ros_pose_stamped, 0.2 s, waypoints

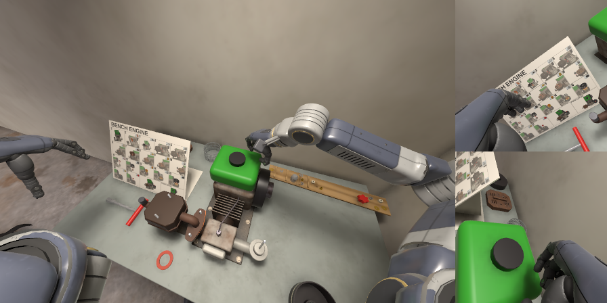R 470 -66 270, 0 0 -100, 83 56 0, 24, tips 16 20 107, 16 76 108, 6 43 74, -10 40 66, -21 39 60. L 298 435 362, 0 -1 -100, -98 17 0, 96, tips 15 12 123, 21 -106 124, 4 -106 125, -13 -107 122, -28 -104 102. Base. Head 5 47. Camera 112 7 675, 68 5 -73, 8 -100 0
right_pose: {position: {x: 0.4704, y: -0.0658, z: 0.2703}, orientation: {x: -0.467, y: -0.884, z: 0.000, w: 0.002}}
right_gripper: {position: 0.0245}
right_thumb: {thumb_x: 0.0165, thumb_y: 0.0200, thumb_z: 0.1071}
right_index: {index_x: 0.0161, index_y: 0.0757, index_z: 0.1082}
right_middle: {middle_x: 0.0058, middle_y: 0.0432, middle_z: 0.0740}
right_ring: {ring_x: -0.0101, ring_y: 0.0400, ring_z: 0.0663}
right_little: {little_x: -0.0213, little_y: 0.0392, little_z: 0.0599}
left_pose: {position: {x: 0.2976, y: 0.4346, z: 0.3619}, orientation: {x: 0.643, y: -0.766, z: 0.001, w: 0.003}}
left_gripper: {position: 0.0960}
left_thumb: {thumb_x: 0.0150, thumb_y: 0.0120, thumb_z: 0.1231}
left_index: {index_x: 0.0211, index_y: -0.1057, index_z: 0.1242}
left_middle: {middle_x: 0.0040, middle_y: -0.1062, middle_z: 0.1253}
left_ring: {ring_x: -0.0125, ring_y: -0.1069, ring_z: 0.1215}
left_little: {little_x: -0.0281, little_y: -0.1044, little_z: 0.1022}
base: {forward: 0.0000, left: 0.0000, turn_left: 0.000}
head: {pan: 0.081, tilt: 0.821}

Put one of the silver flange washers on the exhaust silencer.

right_pose: {position: {x: 0.4985, y: -0.1020, z: 0.2538}, orientation: {x: -0.505, y: -0.863, z: 0.001, w: 0.002}}
right_gripper: {position: 0.0174}
right_thumb: {thumb_x: 0.0174, thumb_y: 0.0230, thumb_z: 0.1061}
right_index: {index_x: 0.0171, index_y: 0.0697, index_z: 0.1072}
right_middle: {middle_x: 0.0058, middle_y: 0.0432, middle_z: 0.0738}
right_ring: {ring_x: -0.0102, ring_y: 0.0399, ring_z: 0.0672}
right_little: {little_x: -0.0207, little_y: 0.0395, little_z: 0.0599}
left_pose: {position: {x: 0.2976, y: 0.4348, z: 0.3621}, orientation: {x: 0.643, y: -0.766, z: 0.001, w: 0.003}}
base: {forward: -0.0001, left: 0.0001, turn_left: 0.000}
